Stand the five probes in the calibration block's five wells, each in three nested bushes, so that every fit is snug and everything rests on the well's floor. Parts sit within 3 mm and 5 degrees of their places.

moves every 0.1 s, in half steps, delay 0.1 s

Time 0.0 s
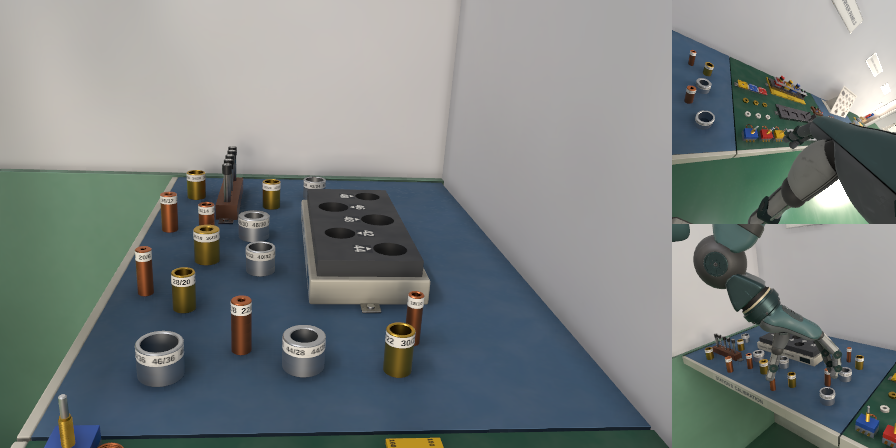C520 R414534359500600500576500435096t515488623i524605624m506606625e422404347

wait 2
Ri501500500
Ri502500500m501500500
Rm502500500
Rm502500500
hold
Ri501500500
hold
Rt500501500i500499500m500499500
R506498501500498500500t500511501i500485501m500488500
R517494502500494500500t500513501i500485501
R537490504500490500500t500514501i500487500m500488500
R559484508500484500500t500513500i500489500m500488500
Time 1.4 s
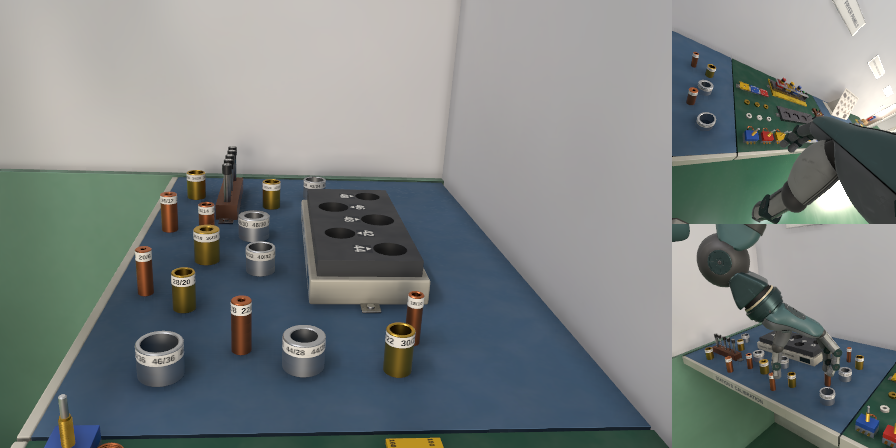C520 R418533359500600500578500437076t515501624i524590625m506594625e423401350

R579478517500478500500t500511500i500495500m500488500
R593472524500474500500t500505500i500495500m500495500
R597472531500472500500t500504500i500497500m500495500
R598472538500472500500t500510499i500494499m500495499
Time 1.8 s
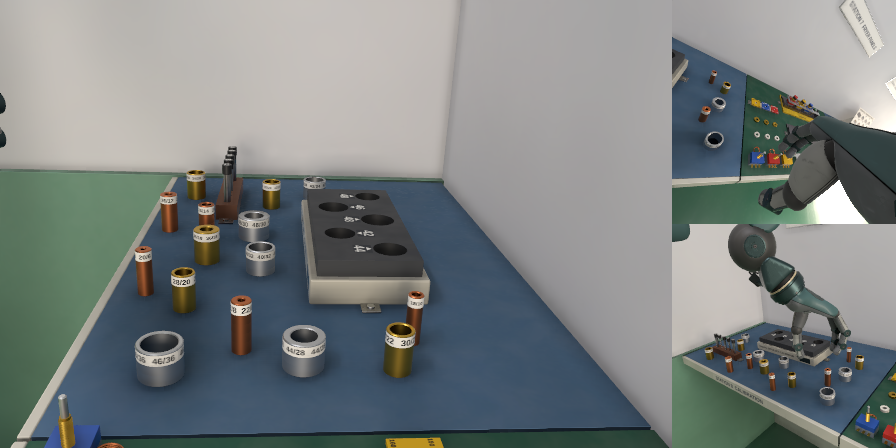C520 R436528363500600500588500452058t515510624i524583625m506584625e427389364

R594474545500474500500t500501500i500499500m500499500
R590474552501476498500t501512499i500494500m500493499
R578476550501478498500t500497500i500502500m500501500
R563480547500482500500i500502500
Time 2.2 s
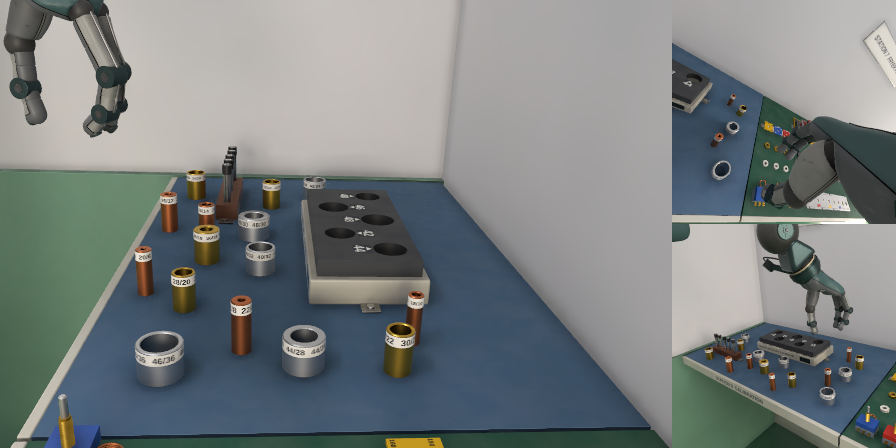C520 R454523373500600500595500468044t516519624i524578625m506578625e428382378

R547486536500486500500
R530492525501492498500
R515496515
R505498507
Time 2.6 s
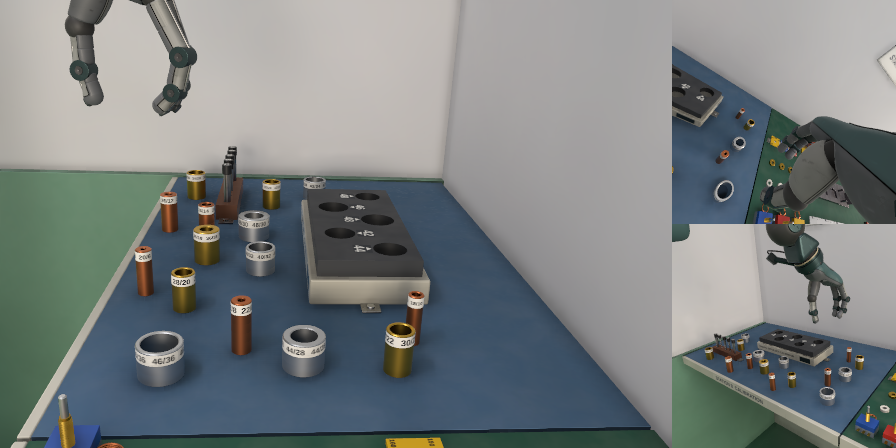C520 R461521378500600500597500475053t515513624i524581625m506582625e428380383

hold
hold
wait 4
R500504500
R500512500e500510500
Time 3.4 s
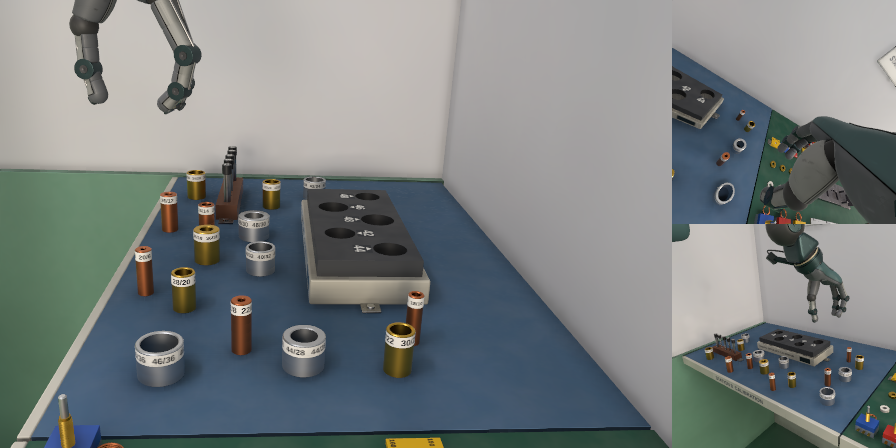C520 R461521379500600500597500475053t515513624i524581625m506582625e428380383

R500522500e497522501
R500534500e497534501
R500546500e503544499
R500556500e508554498
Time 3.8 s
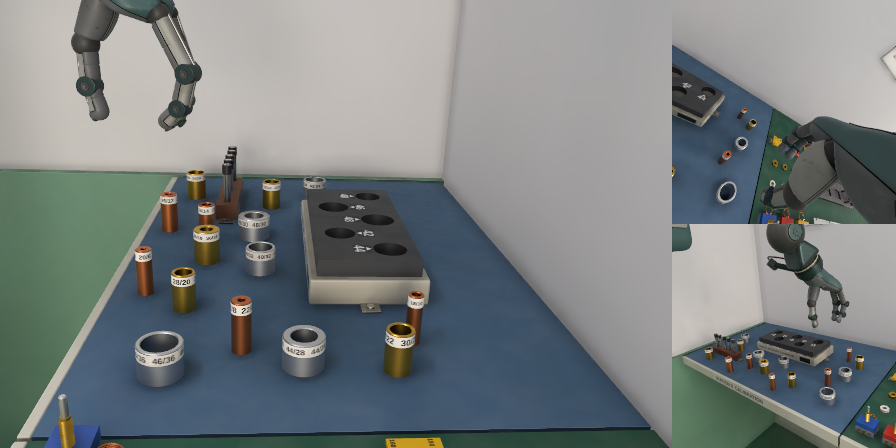C520 R461526379500600500597500475053t515513624i524581625m506582625e429387383

R500550500e505550498
R500544500e500544500
R500542500e497542501
R500546500e500546500
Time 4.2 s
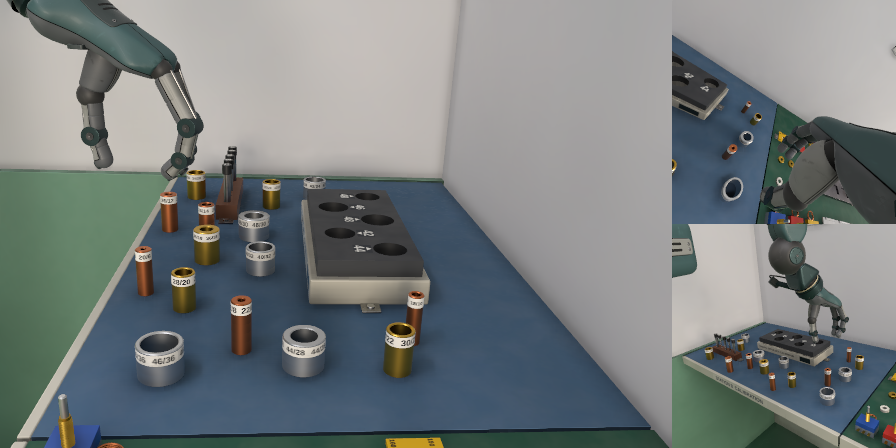C520 R461537379500600500597500475053t515513624i524581625m506582625e429398383

R500546500e500544500
R500544500e500544500
R500542500e500542500
R500542500e500540500
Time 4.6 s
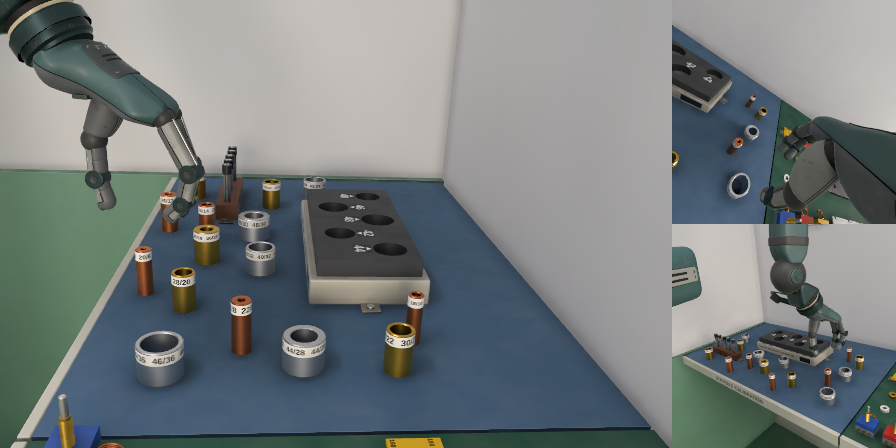C520 R461547379500600500597500475053t515513624i524581625m506582625e429407383

R500540500e497540501
R500542500e497542501
R500546500e500544500
R500546500e500546500
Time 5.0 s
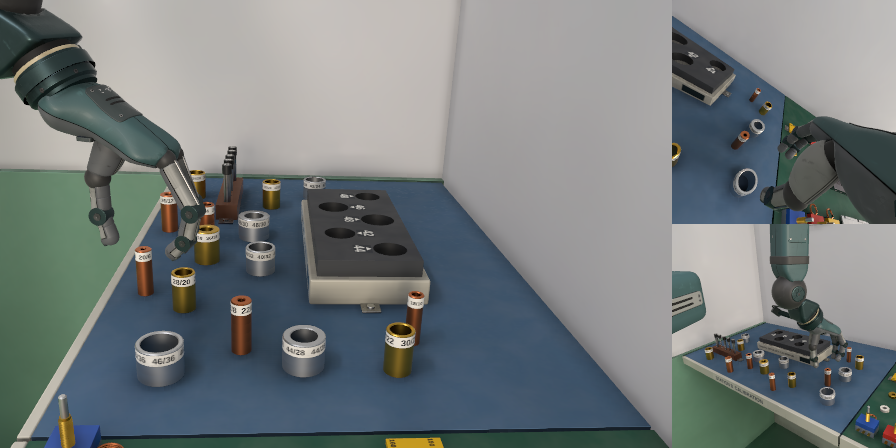C520 R461555379500600500597500475053t515513624i524581625m506582625e429416383

R500538500e495538502
R500528500e492526502
R500514500
hold
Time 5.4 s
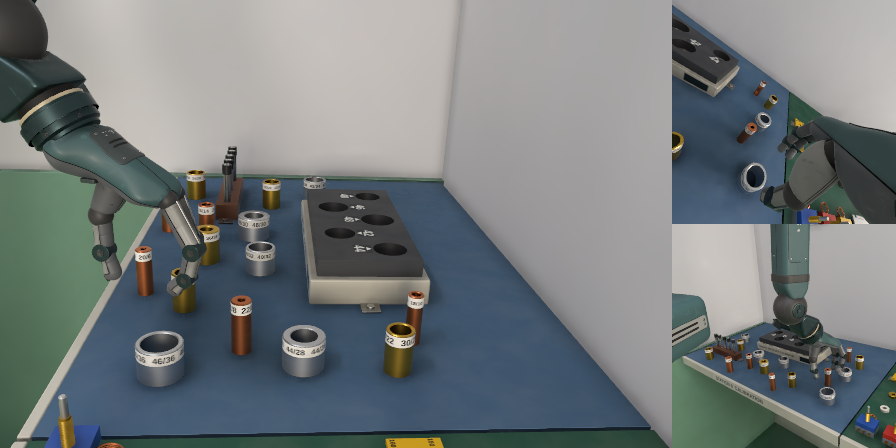C520 R461563379501600500597500475053t515513624i524581625m506582625e428422383

hold
hold
hold
R500502500
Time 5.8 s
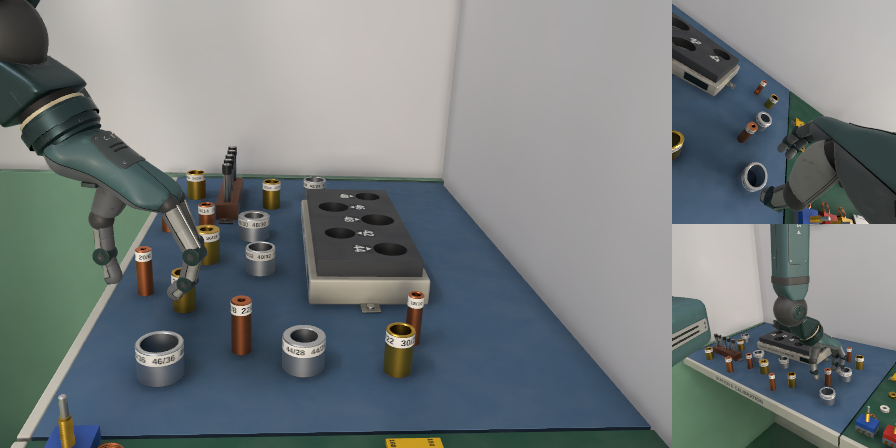C520 R461563379500600500597500475053t515513624i524581625m506582625e428422383

R500508500
R502518501500498500500
R505530503
R507536504
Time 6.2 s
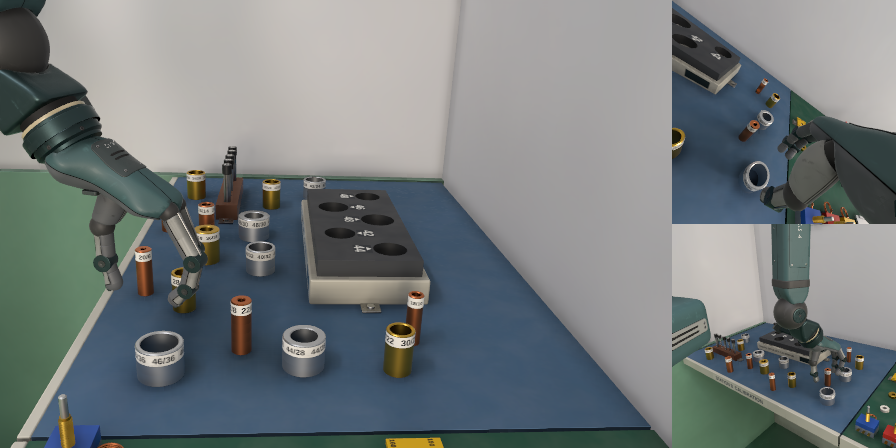C520 R462566379500600500597500476053t515513624i524581625m506582625e430426383

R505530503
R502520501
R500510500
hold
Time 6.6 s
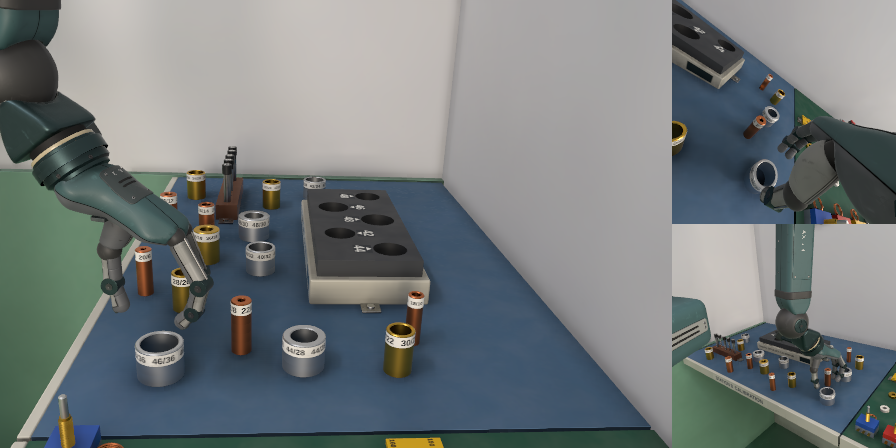C520 R462571379500600500597500476053t515513624i524581625m506582625e433430382

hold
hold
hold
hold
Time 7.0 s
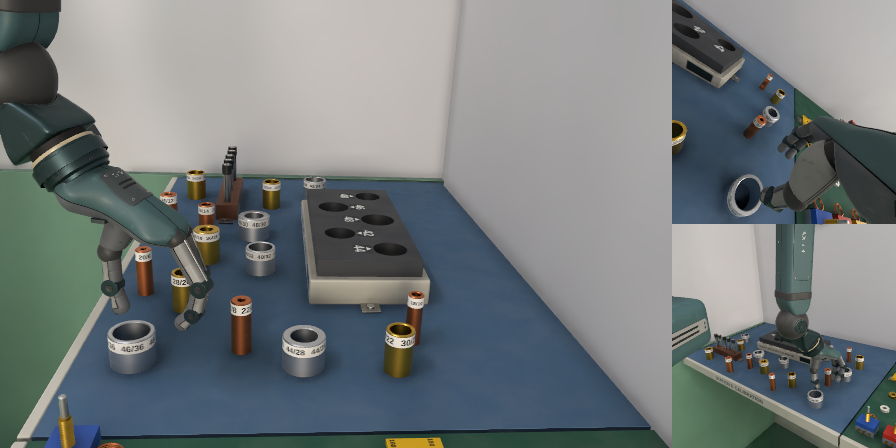C520 R462571379500600500597500476053t515513624i524581625m506582625e433430382

hold
R496510503
R493520505500498500500
R492532507
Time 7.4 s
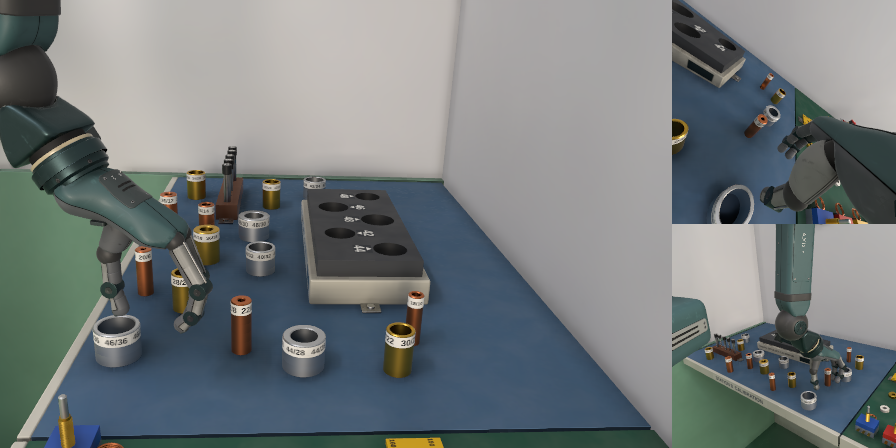C520 R462573380500600500597500476053t515513624i524581625m506582625e434432382

R492540507
R494536503
R496526503
R497524501t501505501i500495500m500496500
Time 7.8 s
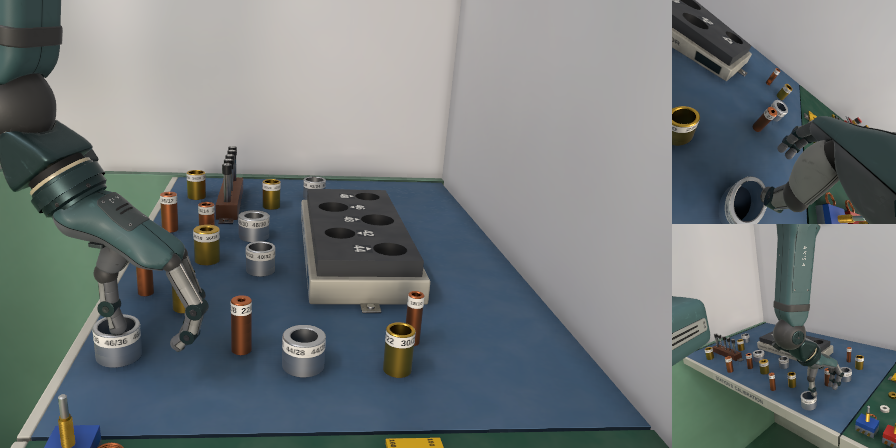C520 R461577380500600500597500476052t515514623i524581625m506582625e436437382

hold
Ri500495500m500496500
Rt502503501i500495500m500496500
Rt505502501i500495500m500496500
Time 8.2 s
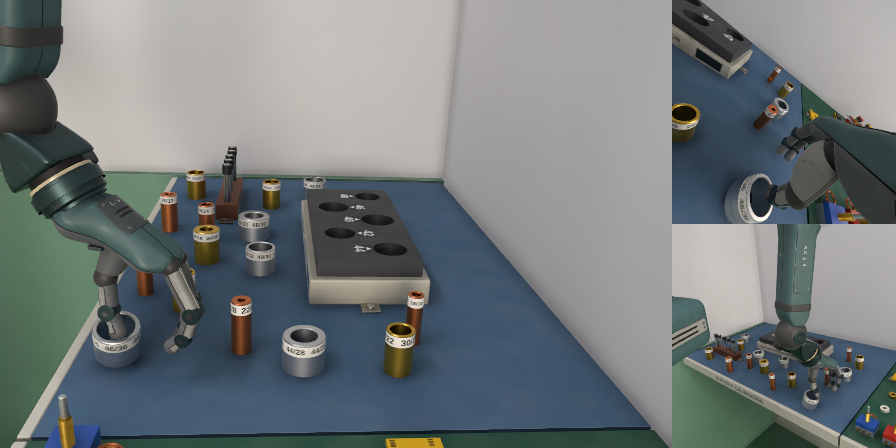C520 R460580380499600500597501477043t514518624i524575625m506577625e437439382

Rt501499500i500495500m500496500
Rt500498500i500495500m500496500
Ri500495500m500496500
R502500501i500495500m500496500
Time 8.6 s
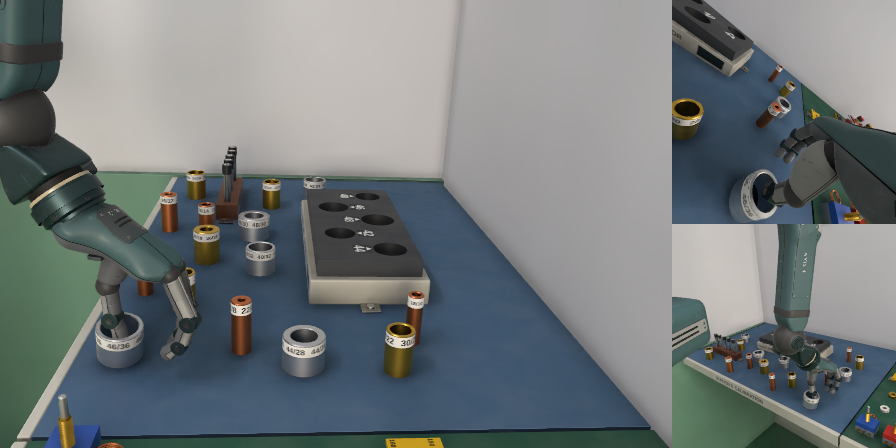C520 R460580381500600500597500477038t515517624i524569625m506572625e437440382

Ri500495500m500496500
Ri500495500m500496500
Ri500495500m500496500
Ri500495500m500496500
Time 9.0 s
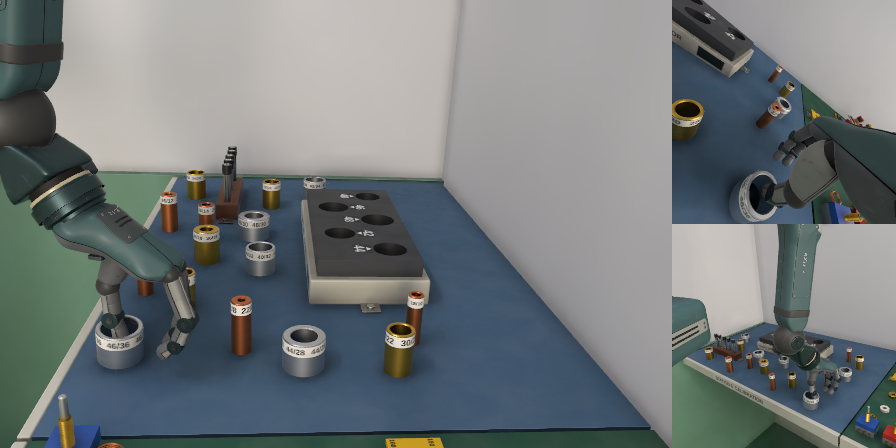C520 R460580381500600500597500477033t515517624i524563625m506567625e437440382

Ri500495500m500496500
Ri500495500m500496500
Ri500495500m500496500
Ri500495500m500496500
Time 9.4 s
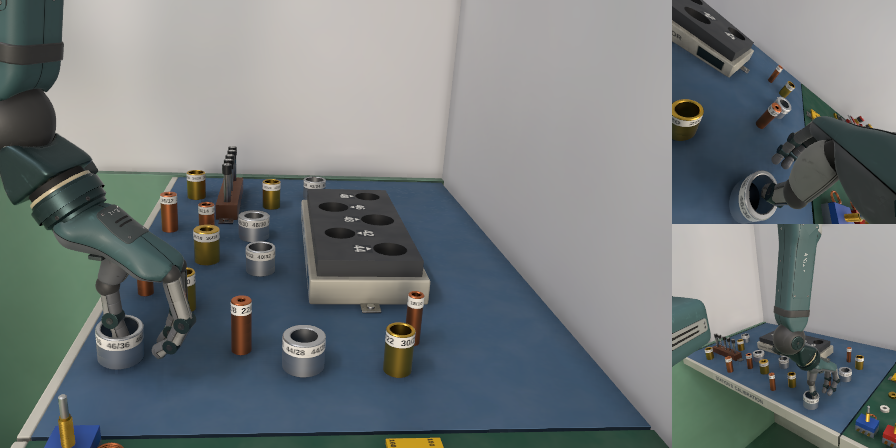C520 R460580381500600500597500477027t515517624i524556626m506562625e437440382

Ri500494500m500496500
Rm500496500
Rm500496500
Rm500496500
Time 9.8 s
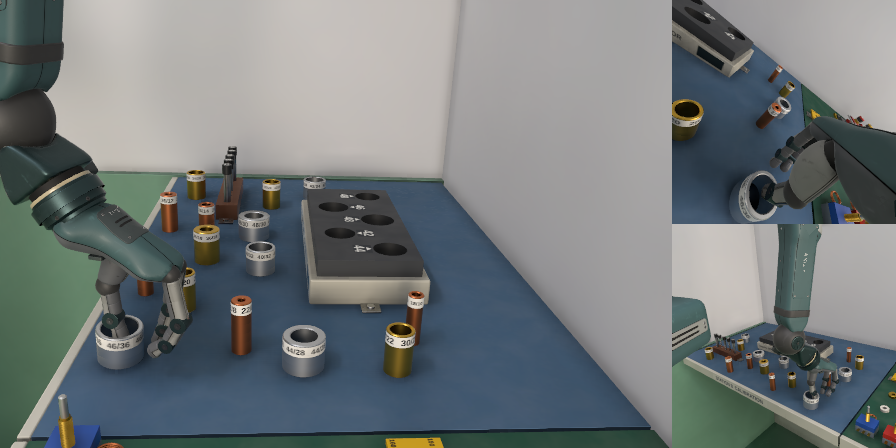C520 R460580381500600500597500477022t515517624i524551626m506557625e437440382

Rm500496500
Rm500496500
Rt500506500i500499500m501500500
Rt500510499i499497499m500500499
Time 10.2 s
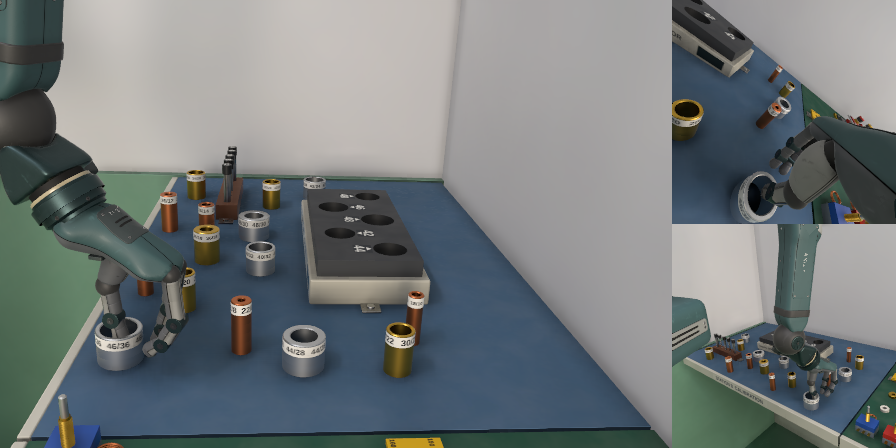C520 R460580381500600500597500477019t515518624i524551626m506553625e437440382

Rt500513498i499495498m500498498
Rt500511499m500496499
Ri500497499
Ri500498500m500498500
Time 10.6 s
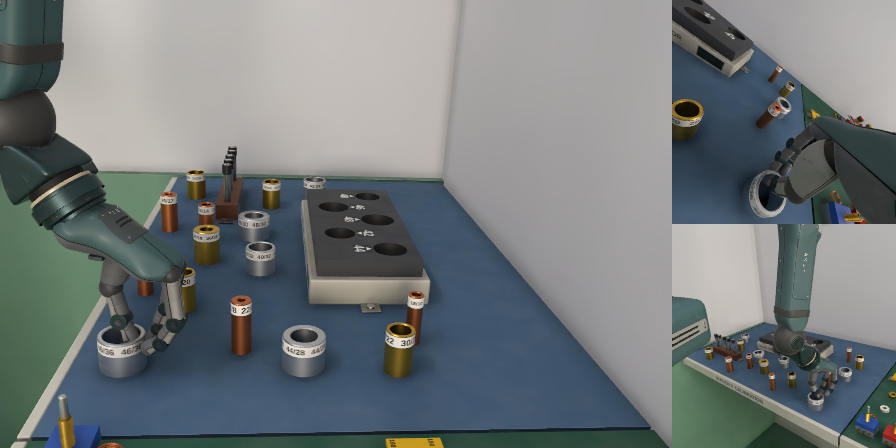C520 R460580381500600500597500477003t515530623i523546624m506550624e437440382

Rt500504499i499497499m500497500
hold
Rt501505499m500497500
Rt501506499
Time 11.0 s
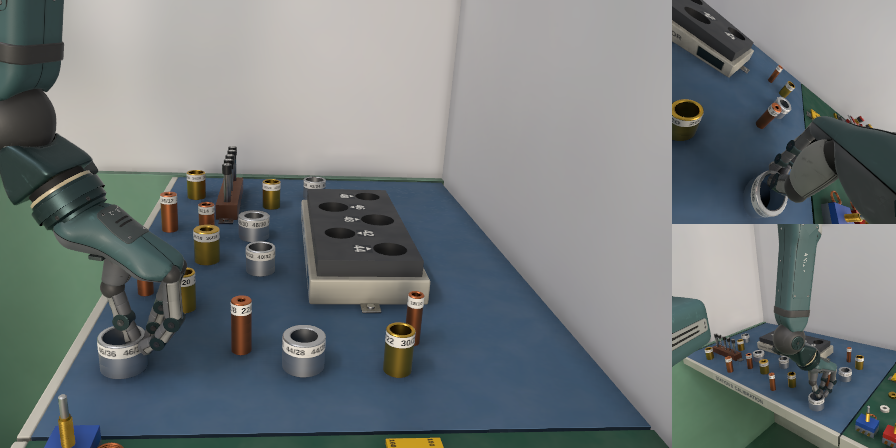C520 R460580381500600500597500477000t515530623i523544624m506547624e437440382

Ri500499500m499498499
Rm499498499
Rt501503500i500499500m500499500
Rt500499500i499499500m501500500
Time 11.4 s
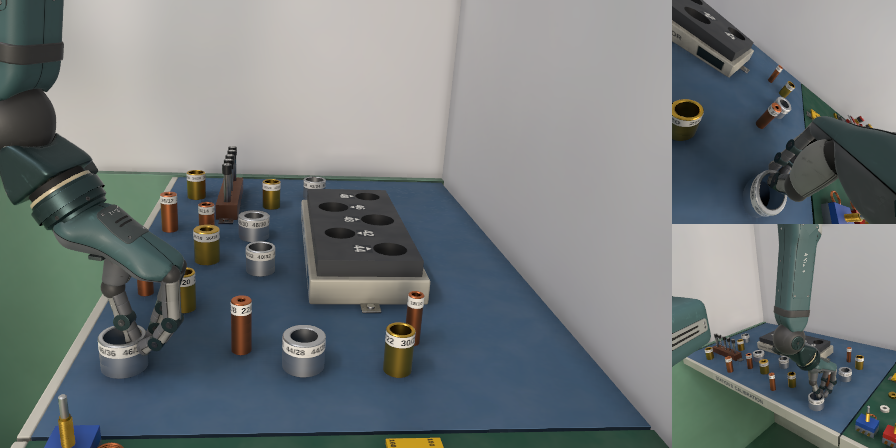C520 R460580381500600500597500477000t515531624i523546624m506547624e437440382

Rt500497500i500501500m501502500
Rt500495500i500503501m500505500
Rt500490500i500513501m500517500
Rt500479500i500531501m500523500
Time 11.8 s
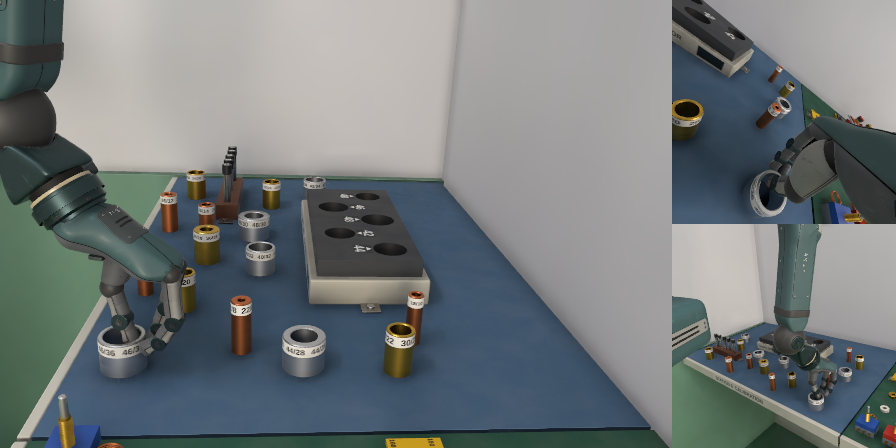C520 R460580381500600500597500477011t515525624i523549625m507554624e437440382

Ri501528501m500526501
Rt500491500i500521500m500519501
Rt500501500i500510499
hold
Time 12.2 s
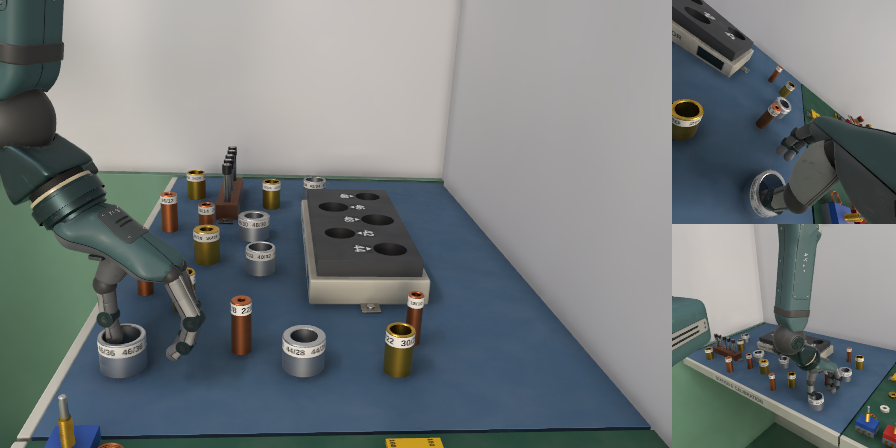C520 R460580381500600500597500477054t515510624i523579625m507580625e437440382

Ri500502500
hold
R500496500
R500486500
R500474500
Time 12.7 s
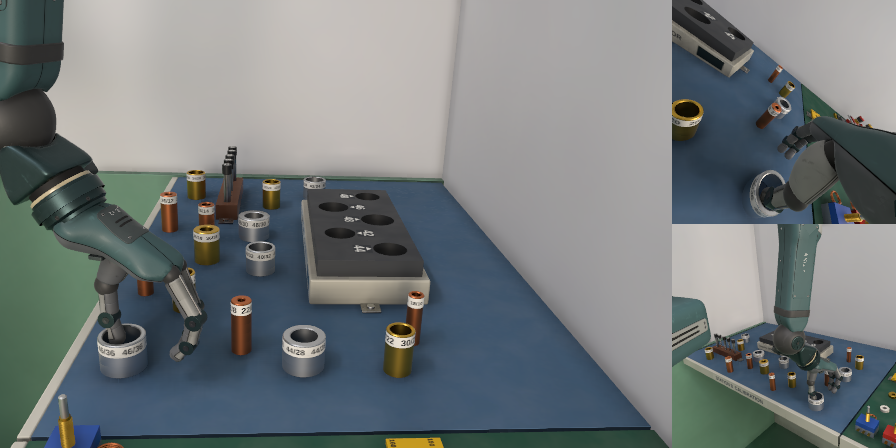C520 R460580381500600500597500477053t515513624i524581625m507581625e437439382

R500460500
R500460500
R500470500
R500484500
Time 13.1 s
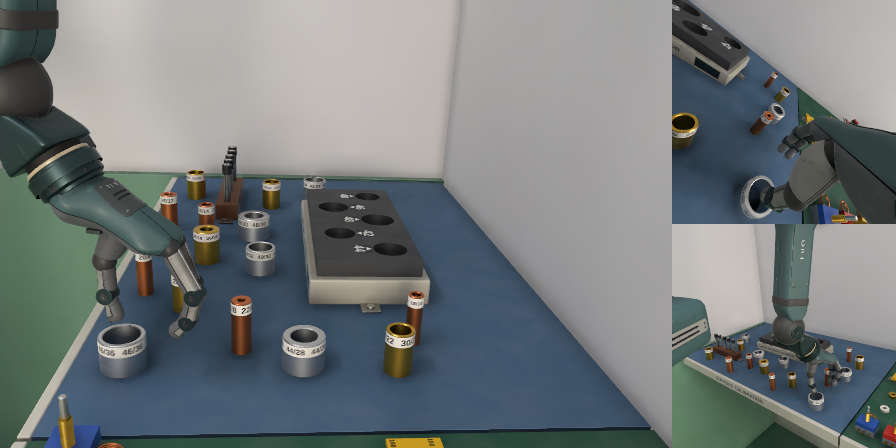C520 R460572381501600500597499477053t515513624i524581625m507581625e434431383

R500492500
R500498500
hold
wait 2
R497492501
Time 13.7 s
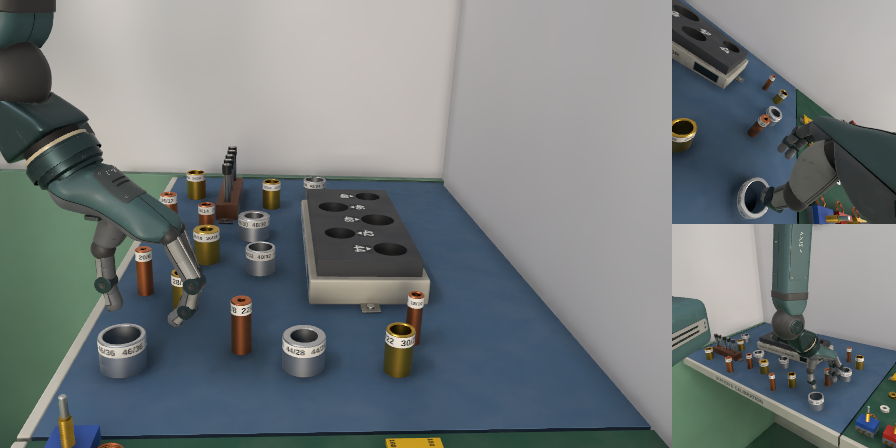C520 R460571381500600500597500477053t515513624i524581625m507581625e433430383

R490484502
R475492505
R460504506
R463510505
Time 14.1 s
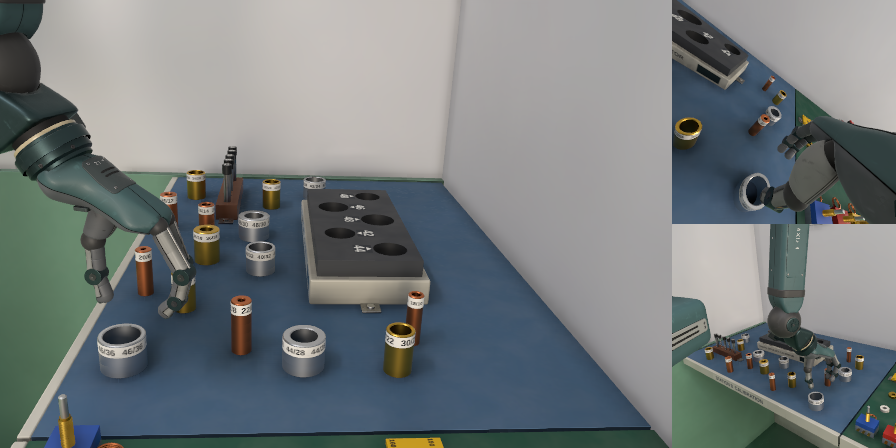C520 R456570381501600500597499476053t515513624i524581625m507581625e433429383

R476510503
R487506502
hold
hold
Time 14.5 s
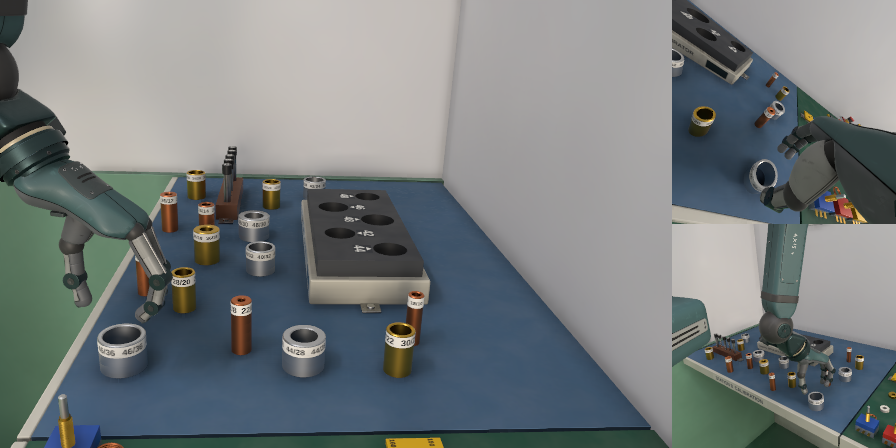C520 R452571382500600500597500476053t515513624i524581625m507581625e433431383

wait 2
R503508499
R503520499
R503534499
R504542500
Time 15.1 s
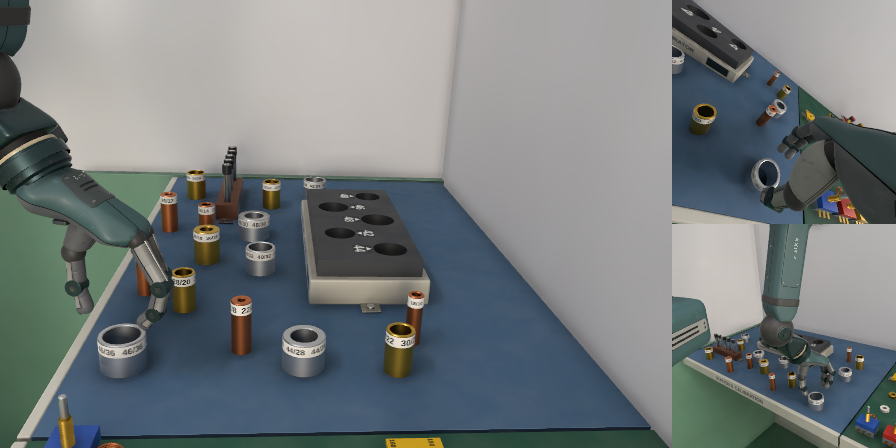C520 R453575382500600500597500476053t515513624i524581625m507581625e435435382

R503536499
R500524500
R498512499500500500500
R500504500
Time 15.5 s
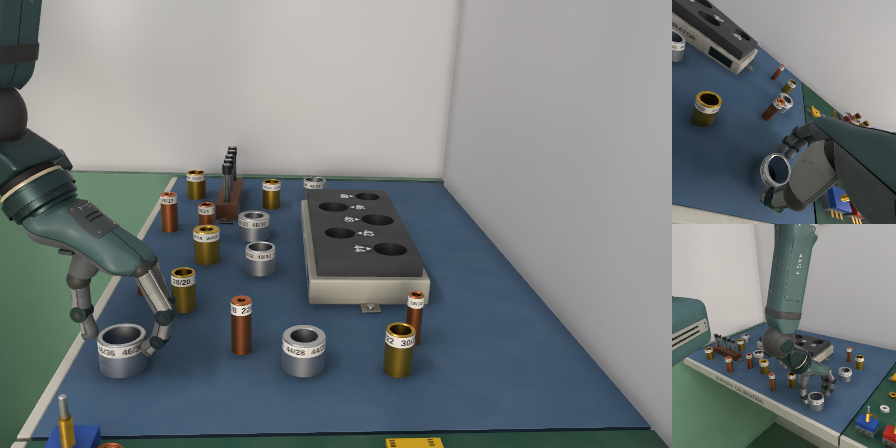C520 R453580382500600500597500476053t515513624i524581625m507581625e438441382

hold
Rt501506500i500495500m500495500
hold
Ri500495500m500495500
Rt500504500i500495500m500495500
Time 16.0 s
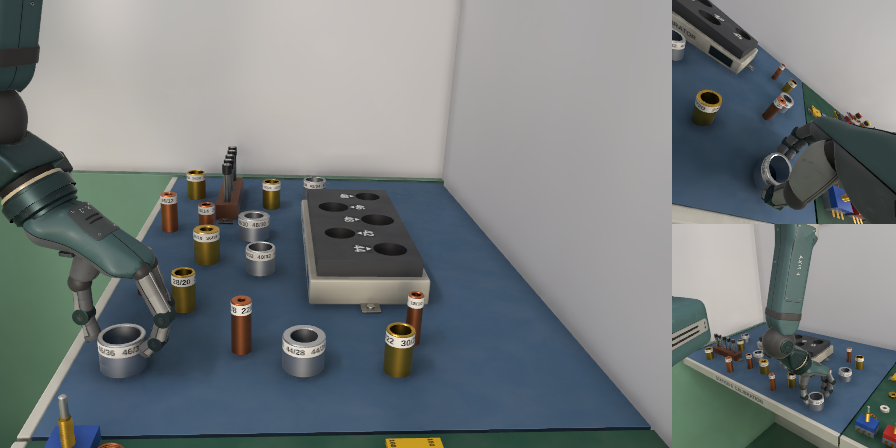C520 R453580382500600500597500476044t515517624i524577625m507577625e438441382

Ri500495500m500495500
Rt500498500i500498500m499500500
Rt500503500m500499500
Rt500508499i500498499m500498499
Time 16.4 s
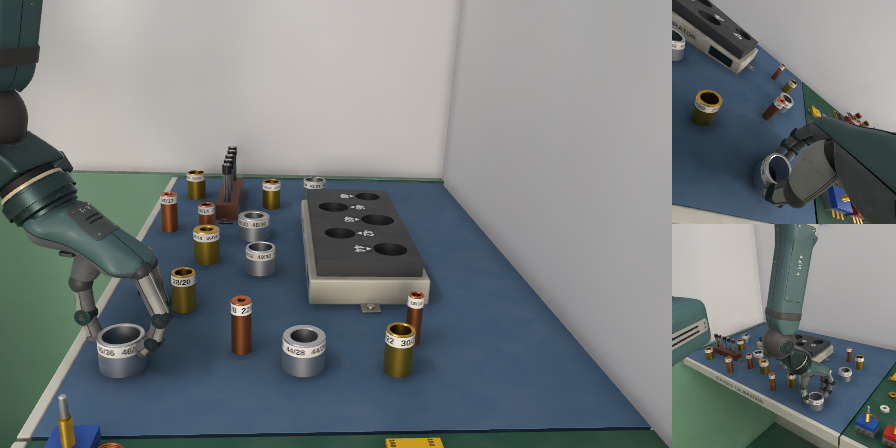C520 R453580382500600500597500476042t515517624i524574626m506575625e438441382

Rm500497499
Rt501508499i500496499m500495499
hold
hold
R500488500
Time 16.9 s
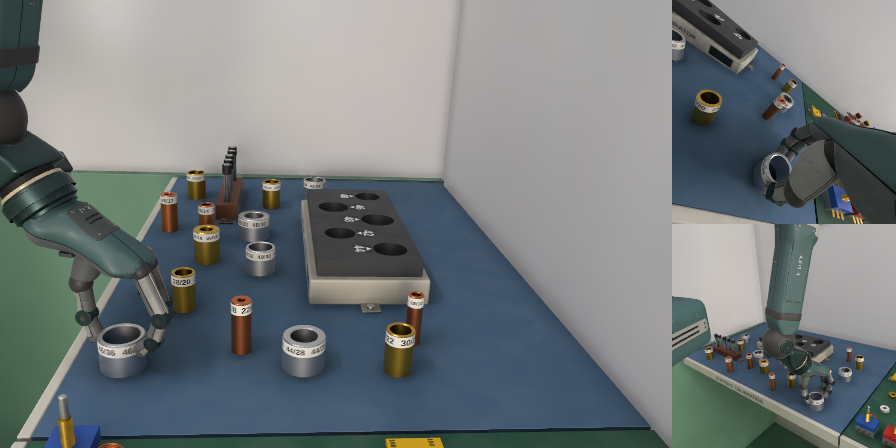C520 R453580382500600500597500476039t516519624i524573625m507574625e438441382

R501472503
R505452512500496500500
R512438524500492500500
R526440545500486500500
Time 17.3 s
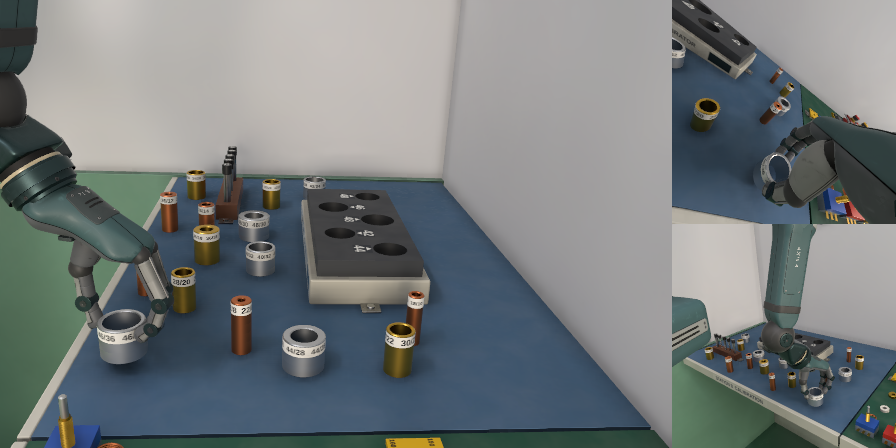C520 R454573383500600500598500478039t516519624i524573625m507573625e434431385

R538450565500480500500
R546470583500474500500
R552484595500472500500
R555494601502472501500
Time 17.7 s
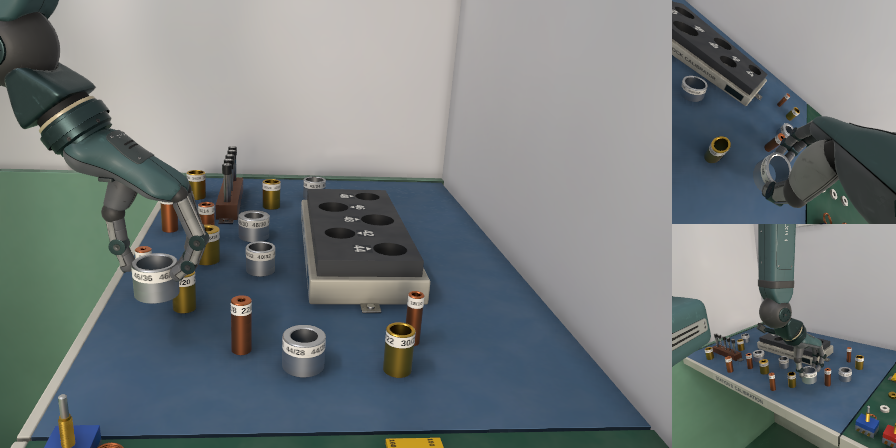C520 R462565397500600500600500494039t516519624i524573625m507573625e431424397

R556496604502474501500
R556498604500476500500
R556498604500476500500
R556496604500478500500
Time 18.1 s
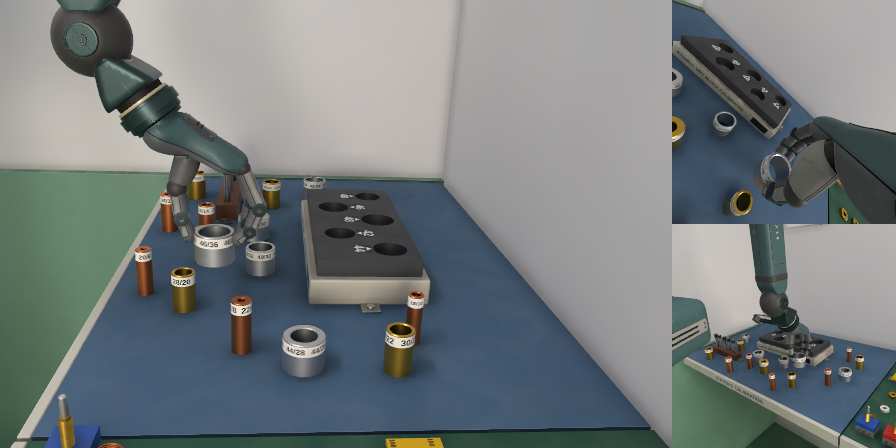C520 R474564418500600500599500512039t516519624i524573625m507573625e431425411

R554496603501480498500
R556496604501480498500
R556496604501482498500
R554496603500484500500
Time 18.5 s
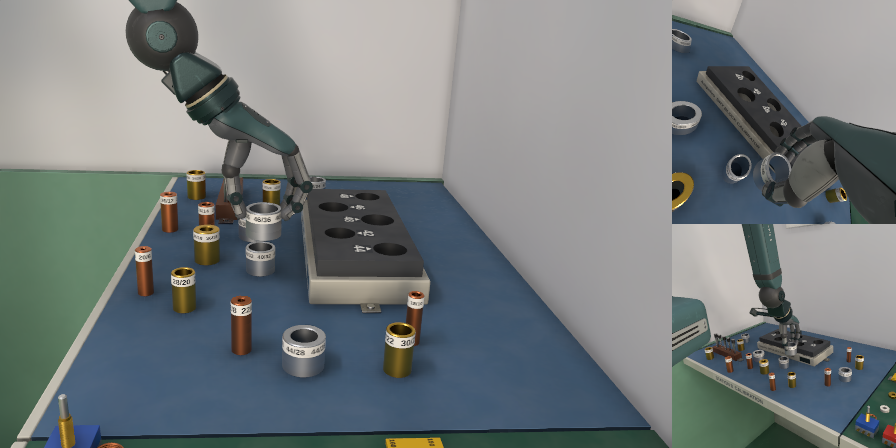C520 R485563439500600499596500527039t516519624i524573625m507573625e431428421

R554496603500484500500
R553496601501486498500
R551496597501488498500
R544498584501490498500
